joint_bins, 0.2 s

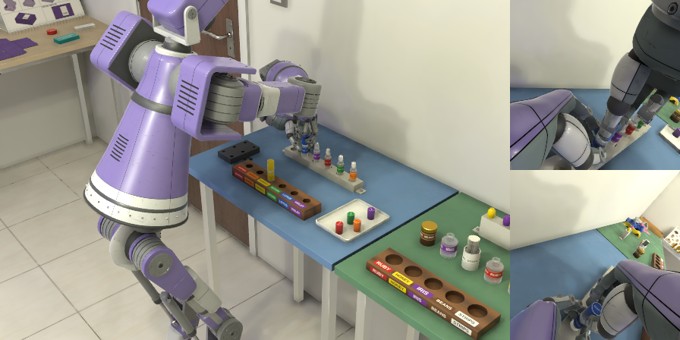R joints 91 -4 -91 66 51 -113 143, 502 17 908, 0 -1 -100, 25 -97 1, 11, tips 14 34 124, 24 60 125, 7 61 125, -10 43 56. L joints 62 36 -65 73 125 -36 -14, 505 20 869, -33 -78 -53, -92 39 0, 14, tips 16 -31 124, 24 -60 125, 6 -60 125, -10 -43 56. Torso joints 479. Base. Camera -742 -1316 1868, 53 68 -51, 78 -63 -3

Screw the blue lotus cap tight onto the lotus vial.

128 128 128 127 128 128 128 0 128 128 128 128 128 128 128 128 128 128 128 128 128 128 128 128 128 128 128 1 128 128 128 128 128 128 128 128 128 128 128 128 128 128 128 128
